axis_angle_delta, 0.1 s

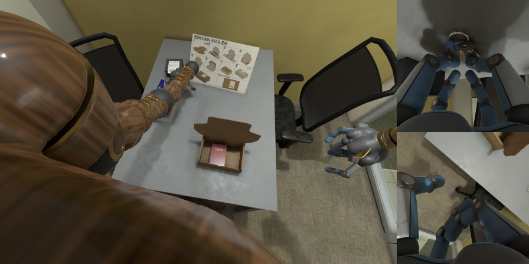R 557 -279 334, -6 26 -96, 96 29 3, 103, tips 0 -60 179, -25 0 113, 0 63 179, 14 0 154. L 718 637 26, -3 59 -81, -68 -61 -42, 22, tips 0 21 178, 21 0 179, 0 -21 179, -21 0 179. Base. Head 32 64. Camera 91 32 1004, 38 24 -90, 53 -85 0

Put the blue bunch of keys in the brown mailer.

right position: 0.0 0.0 0.0; gripper: 10.3; thumb: 0.0 0.0 0.0; index: -0.1 0.0 0.0; middle: 0.0 0.1 0.1; ring: 0.2 0.0 -0.1
left position: 0.0 -0.3 0.0; gripper: 2.3; thumb: 0.0 0.0 0.1; index: 0.0 0.0 0.0; middle: 0.0 0.0 0.0; ring: 0.0 0.0 0.0
base: 0.0 0.0 0.0
